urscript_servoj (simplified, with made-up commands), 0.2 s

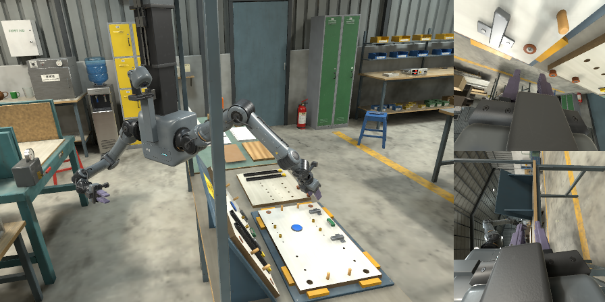R joints 7 44 -19 112 -56 34 110, 380 -85 44, 0 100 0, 20 0 -98, 24. L joints 0 129 -103 90 -22 23 53, -183 798 72, -52 16 -84, -30 -95 1, 38. Torso joints 289. Base. Camera 1062 1237 821, -73 -57 -37, -60 80 -4
right: servoj([0.1157, 0.7603, -0.3239, 1.9464, -0.9788, 0.5875, 1.9123])
right: rq_move(191)
left: servoj([0.0053, 2.2463, -1.7935, 1.5762, -0.3896, 0.4059, 0.9337])
left: rq_move(151)
set_torso([0.289])
set_base([0.000, 0.000, 0.0000])

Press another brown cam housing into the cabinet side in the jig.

left: servoj([0.0336, 2.2304, -1.8639, 1.5962, -0.4312, 0.4144, 1.0210])
set_base([0.000, 0.000, 0.0002])
